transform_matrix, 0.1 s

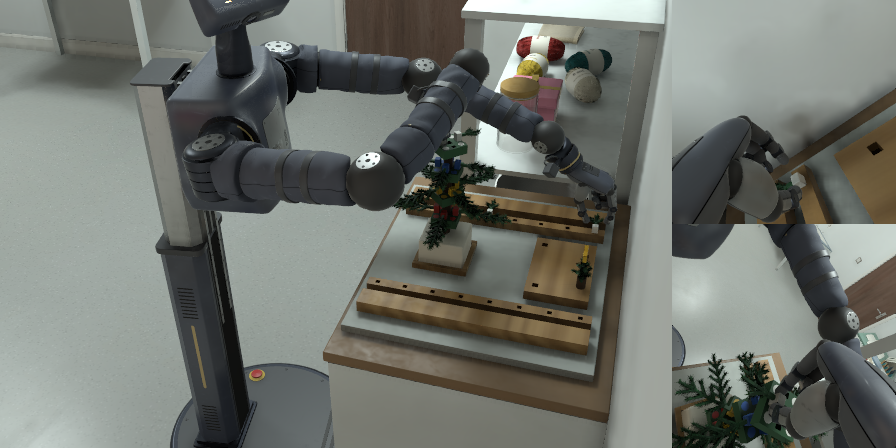R 454 39 330, 8 10 -99, -56 83 4, 2, tips 15 33 124, 16 56 126, 6 45 63, -10 42 56, -22 42 51. L 801 153 78, 12 -2 -99, -98 15 -12, 16, tips 15 -25 124, 15 -68 126, 6 -44 74, -10 -40 66, -21 -39 60. Base. Camera 559 -1404 1100, -19 81 -56, 98 19 -5
right matrix: -0.825 -0.559 0.077 0.454 -0.552 0.828 0.102 0.039 -0.121 0.042 -0.992 0.330; gripper: 0.002; thumb: 0.015 0.033 0.124; index: 0.016 0.056 0.126; middle: 0.006 0.045 0.063; ring: -0.010 0.042 0.056; little: -0.022 0.042 0.051
left matrix: -0.156 -0.980 0.120 0.801 -0.988 0.154 -0.024 0.153 0.005 -0.122 -0.992 0.078; gripper: 0.016; thumb: 0.015 -0.025 0.124; index: 0.015 -0.068 0.126; middle: 0.006 -0.044 0.074; ring: -0.010 -0.040 0.066; little: -0.021 -0.039 0.060
base: 0.000 0.000 0.000

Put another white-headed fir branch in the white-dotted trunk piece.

right matrix: -0.825 -0.559 0.077 0.453 -0.552 0.828 0.102 0.039 -0.121 0.042 -0.992 0.327; gripper: 0.000; thumb: 0.016 0.044 0.121; index: 0.018 0.044 0.121; middle: 0.006 0.044 0.064; ring: -0.010 0.042 0.057
left gripper: 0.015; middle: 0.006 -0.043 0.074
